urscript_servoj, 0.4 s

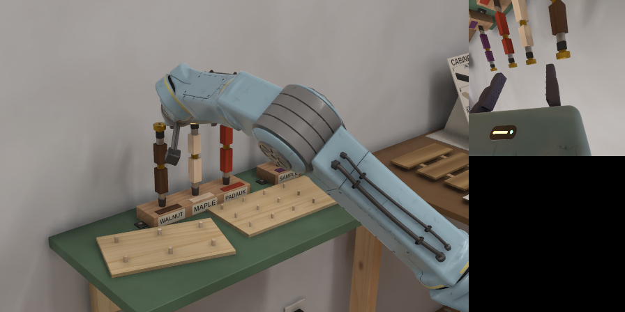R joints -44 47 -57 75 1 34 28, 762 74 1117, 70 -40 -59, 49 87 -1, 72. Torso joints 493. Base. Camera -317 831 1598, 70 -60 -39, -64 -77 1
servoj([-0.7699, 0.8201, -1.0018, 1.3036, 0.0116, 0.5969, 0.4835])
rq_move(0)
set_torso([0.493])
set_base([0.000, 0.000, 0.0000])

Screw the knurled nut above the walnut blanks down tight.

servoj([-0.5066, 0.5692, -0.6499, 1.4250, 0.0364, 0.6106, 0.0512])
set_base([0.000, 0.000, -0.0003])
